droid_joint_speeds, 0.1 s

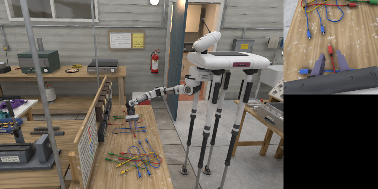R joints 51 71 -94 90 -72 68 -68, 749 112 53, -12 64 -76, 98 18 0, 32. Torso joints 674. Base. Camera 806 1383 889, -9 -92 -37, -100 9 1

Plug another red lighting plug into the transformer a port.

[-0.10, -0.12, -0.12, -0.02, -0.13, -0.17, 0.04, 0.71, 0.000, 0.000, 0.000, 0.00]
